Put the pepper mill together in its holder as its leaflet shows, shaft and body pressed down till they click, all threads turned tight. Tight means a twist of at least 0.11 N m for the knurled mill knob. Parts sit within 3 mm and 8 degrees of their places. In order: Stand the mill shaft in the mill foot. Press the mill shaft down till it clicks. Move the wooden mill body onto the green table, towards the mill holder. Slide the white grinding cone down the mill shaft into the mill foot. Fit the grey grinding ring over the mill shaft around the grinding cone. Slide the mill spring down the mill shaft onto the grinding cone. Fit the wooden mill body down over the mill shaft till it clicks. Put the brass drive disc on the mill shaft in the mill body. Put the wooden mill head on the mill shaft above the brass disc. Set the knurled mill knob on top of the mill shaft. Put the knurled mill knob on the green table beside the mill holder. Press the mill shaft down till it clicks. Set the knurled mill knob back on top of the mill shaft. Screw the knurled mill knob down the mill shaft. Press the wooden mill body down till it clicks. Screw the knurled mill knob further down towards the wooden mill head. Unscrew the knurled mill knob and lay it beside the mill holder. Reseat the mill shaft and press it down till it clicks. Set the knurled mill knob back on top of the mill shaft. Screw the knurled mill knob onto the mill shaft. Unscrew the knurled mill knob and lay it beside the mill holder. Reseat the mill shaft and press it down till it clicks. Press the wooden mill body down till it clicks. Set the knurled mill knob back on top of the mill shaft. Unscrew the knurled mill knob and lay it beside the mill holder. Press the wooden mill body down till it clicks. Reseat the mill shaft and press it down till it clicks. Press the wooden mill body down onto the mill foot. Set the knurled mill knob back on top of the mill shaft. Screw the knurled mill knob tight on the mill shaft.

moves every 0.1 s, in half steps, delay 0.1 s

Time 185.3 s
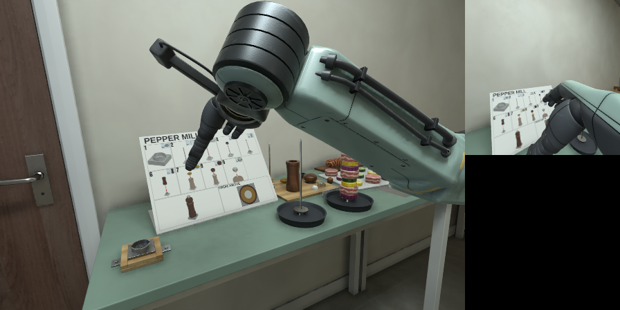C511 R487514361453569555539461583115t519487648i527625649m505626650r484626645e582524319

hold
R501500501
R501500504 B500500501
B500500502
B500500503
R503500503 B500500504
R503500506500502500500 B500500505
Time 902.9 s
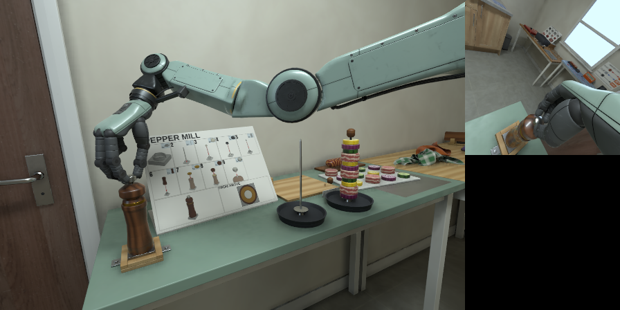C511 R440531372499600500440499420014t520539648i531574650m508571649r487552568e531495367

R500520500
R500524500
R500526500
R501526502i497483494
hold
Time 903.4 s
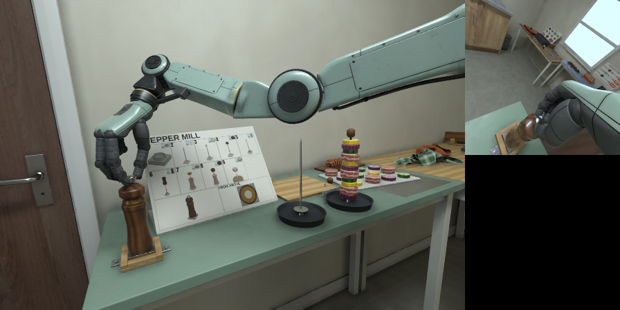C511 R440531372499600500440499420014t519539648i531573650m508571649r487552568e531496367

hold
hold
R498522501
R500520500500502497500
R500520500500516497500
R500520500500532497500
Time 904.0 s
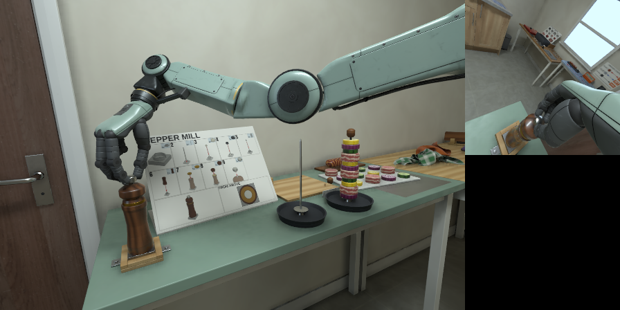C511 R440531372499600500438499422014t519540648i532573650m508571649r487552568e532499367

R500520500500538497500
R500520500500536497500
R500520500500522497500
R500520500500508497500
hold
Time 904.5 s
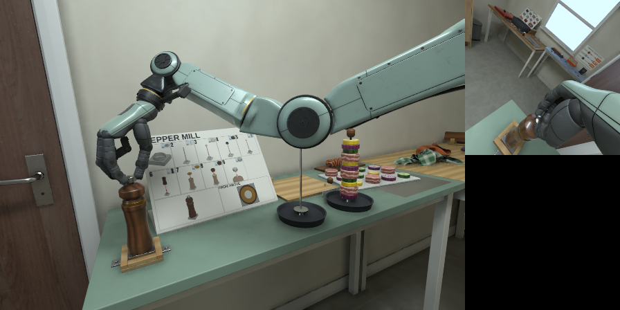C511 R440531372499600500419499441014t519540648i532573650m508571649r487552568e535508364

hold
R500520500500516497500
R502520499500532497500
R502520499500538497500
R500520500500538497500
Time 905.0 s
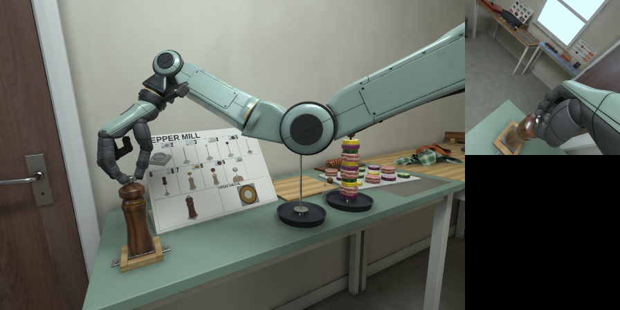C511 R440531372499600500411499455014t519540648i532573650m508571649r487552568e537514362

R500520500500524497500
hold
hold
R500520500500516497500
R500520500500534497500
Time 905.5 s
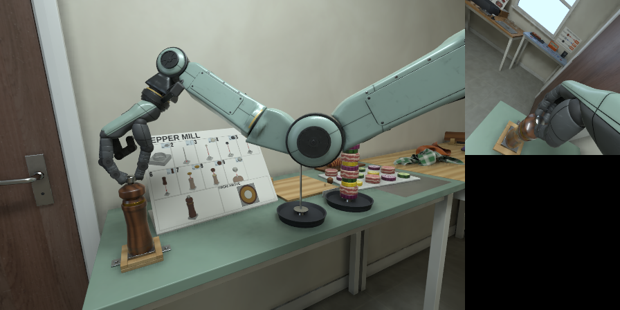C511 R440531372499600500405499470014t519540648i532573650m508571649r487552568e538517359

R500520497500538497500
R500520497500536497500
R500520500500522497500
R500520500500508497500
hold
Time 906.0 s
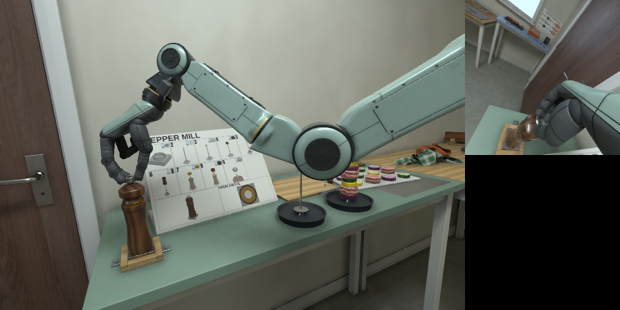C511 R441531372499600500400499497014t518540648i532573650m508571649r487552568e540521355

hold
R500520500500516497500
R500520500500534497500
R499520498499540496500
R500520497499536496500
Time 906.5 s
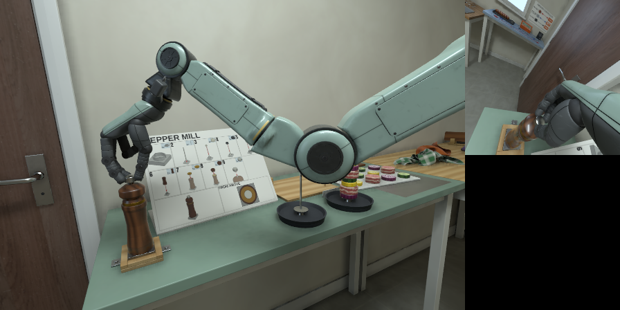C511 R441531372499600500401499514014t518540648i532573650m508571649r487552568e540523352

R500520500500522497500
hold
hold
R499520498500518497500
R500520497500534497500
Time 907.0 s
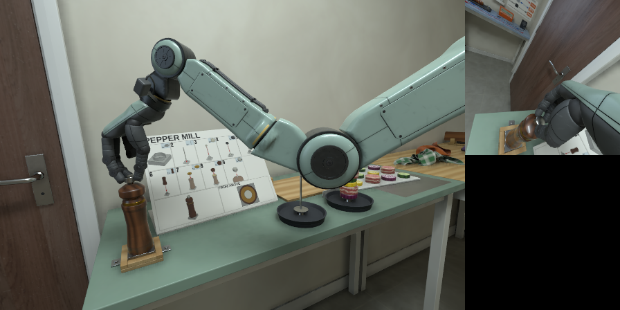C511 R441531372499600500404499527013t517540648i532573650m508572649r487552568e540523350

R500520497500538497500
R500520497499536496500t508531487m499484493
R500520500499524496500
hold
hold
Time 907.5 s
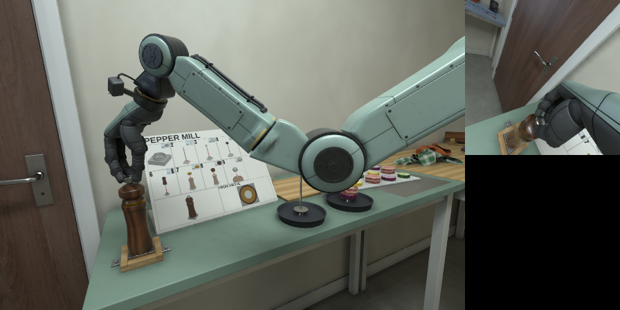C511 R441531372499600500416499554013t517540648i532573650m507571649r487552568e538523346

hold
R500518497500516497500
R499518498500534497500
R499518498500538497500
R500518497500536497500
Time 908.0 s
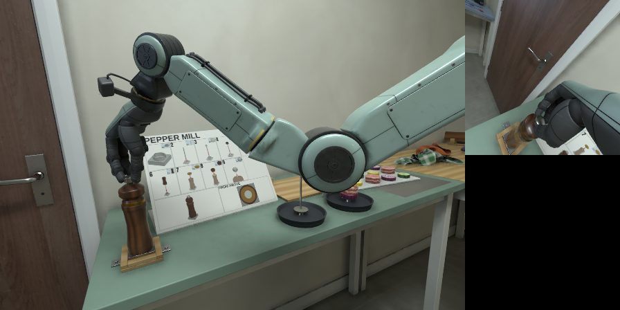C511 R441531372499600500426499567013t518540647i532573650m507570649r487552568e537522343

R500518497500524497500
R500518500
Rt508531487i495482493m500486493
hold
R500518500500502497500
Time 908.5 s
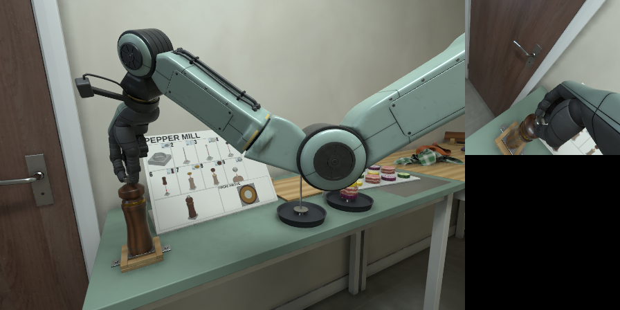C511 R441531372499600500436499577013t519540647i532574650m508570649r487552568e536521341

R500518500500516497500
R499518498497532497500
R499518498499538498500
R499518498500538497500
R502518499500524497500t505531488
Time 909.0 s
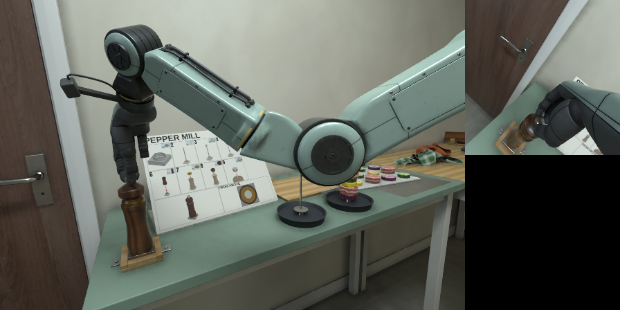C511 R441531372499600500455499589013t520540648i531575650m508570649r487552568e533516338

hold
hold
hold
R499518498499516496500
R499518498499534496500t504531487i497481493
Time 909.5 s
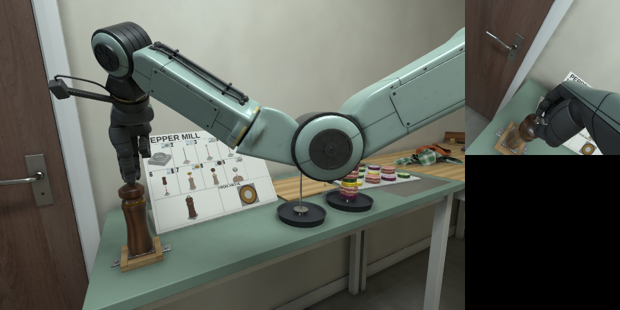C511 R441531372499600500463499593013t520540648i531575650m508570649r487552568e532516338

R499518498500540497500
R499518498500536497500
R500518500500522497500
hold
R500518500499502498500
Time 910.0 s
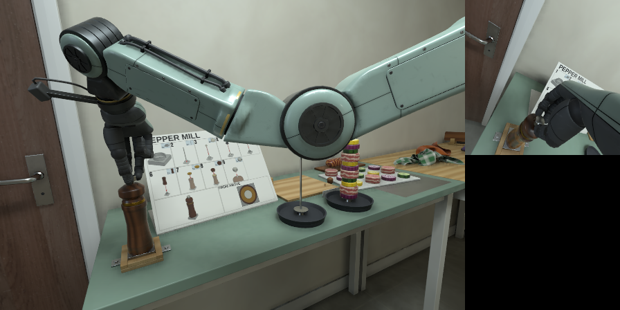C511 R441531372499600500490499599013t519540648i532574650m508570649r487552568e528507336

hold
R499518498500504497500
R499518498500516497500
R499518498499532498500
R499518498499538498500
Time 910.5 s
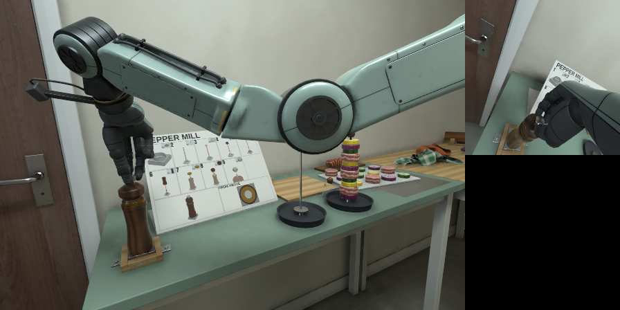C511 R441531372499600500499500600013t519540648i532574650m508570649r487552568e527505335

R499518498500536497500
R502518499500524497500
R502518499
hold
hold
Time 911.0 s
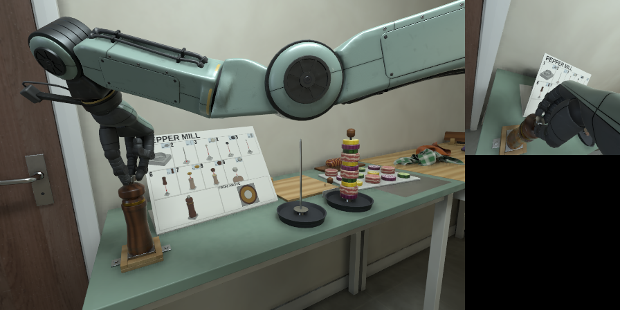C511 R441531371499600501520499598013t519540648i532574650m508570649r487552568e523493335

R500514500
R500508500
R500506500
R500504500499500498500
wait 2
Rt502516495i498491497m500493497
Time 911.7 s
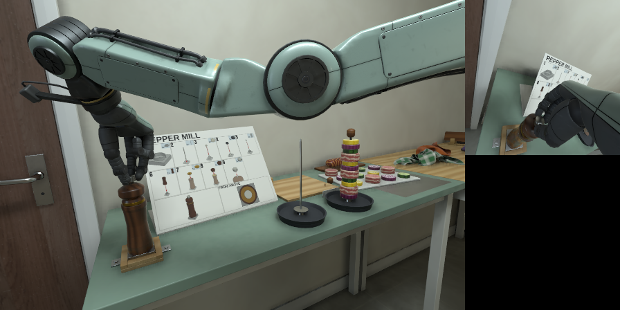C511 R440531371500600500520500598013t519540648i532574650m508570649r487552568e523492335

Rt499500500i500499500m500499500
Rt500499500i500501500m500501500
hold
Rt500500499i500501500m500501500
Ri500501500m500502500
Rt500496500i500505500m500506500r500500501
Rt501492500i499509499m500512500r500498505
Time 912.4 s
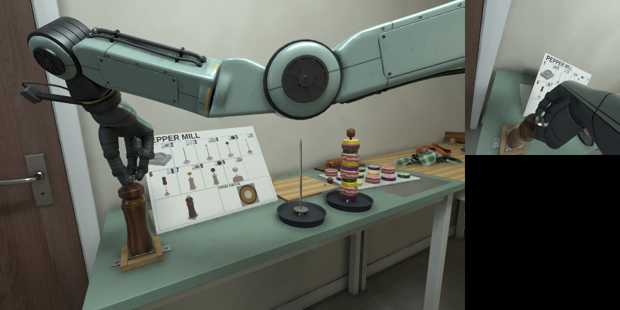C511 R440531371500600500520500598019t519537647i532577650m508573649r487552568e523492335

Rt501491501i499507500m500511501r500499506
Rt501495501i499502500m500506501r500499506
Rt500499501m500501501r500499506
Rm500499500r500498505
Rr500498504
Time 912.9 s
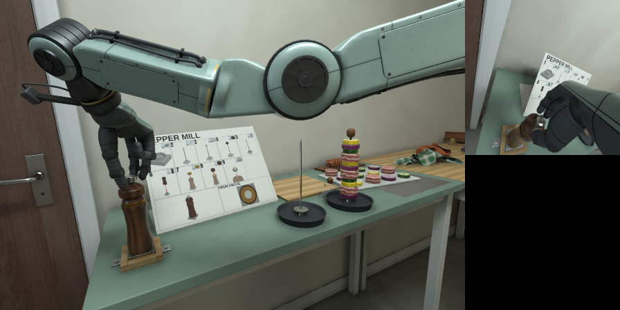C511 R441532371500600500520500598035t519529649i531583650m508584650r487550576e523492335

hold
hold
R500498500500482500500r500500501
R501498502500466500500
R501502502500460500500
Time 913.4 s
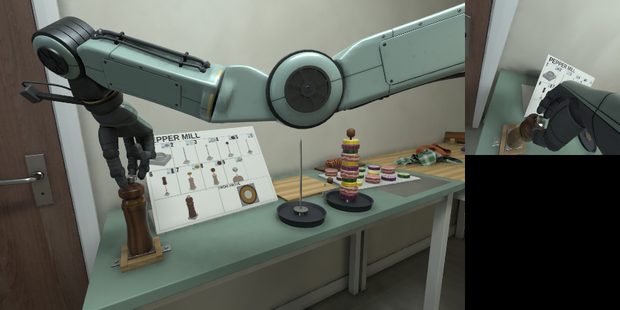C511 R440531371500600500507500600034t520529649i531583650m508583650r487548580e525499335

R501500502500450500500
R501500502500442500500
R501500502500440500500
R501500502500432500500
R501500502498424501500
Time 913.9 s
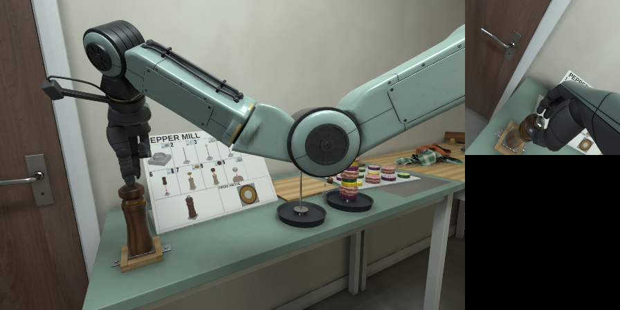C511 R441531372500600501452500588034t520529649i531583650m508583650r487548580e533517338

R501500502498420501500
R501500502498418501500
R500500500497418500500
R498500501497418500500
R500500503497416500500
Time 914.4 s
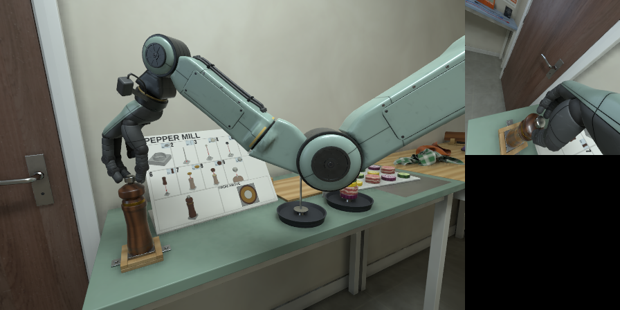C511 R441531372500600501404500528034t519529649i531583650m508583650r487548580e539523350

R500500503497416500500
R498498501497420500500
R498498501497424500500
R500498500497428500500
R500498500497432500500
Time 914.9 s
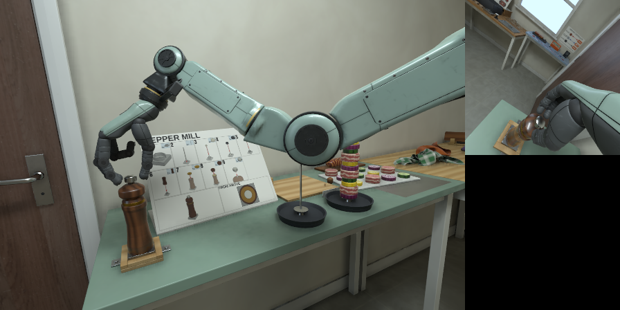C511 R440531372500600501411501454034t519529649i531583650m508583650r487548580e536512362

R500498500497440500500
R501498502497448500500
R500498500497458500500
R500498500498478501500
R500500500500494500500
